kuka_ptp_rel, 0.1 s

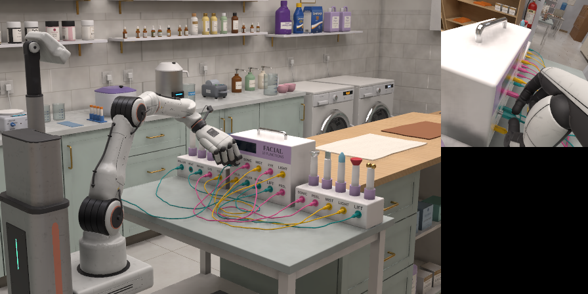R joints -21 24 79 -74 94 101, 726 63 120, 37 -6 -93, -2 -100 5, 0, tips 23 50 155, 26 81 157, 9 64 90, -15 61 80, -31 60 72. Torso joints 309. Base. Camera -1011 -1598 746, 69 69 -22, 70 -71 0

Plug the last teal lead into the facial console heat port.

PTP_REL {A1 -0.02, A2 -0.15, A3 0.21, A4 0.01, A5 -0.04, A6 0.08}
GRIP(7.8)
SET_thumb({thumb_x -0.4, thumb_y -3.7, thumb_z 0.0})
SET_index({index_x -0.6, index_y 5.8, index_z 0.0})
SET_middle({middle_x 0.0, middle_y -0.1, middle_z 3.0})
SET_ring({ring_x -0.6, ring_y -1.3, ring_z 1.4})
SET_little({little_x -0.9, little_y -0.5, little_z 1.9})
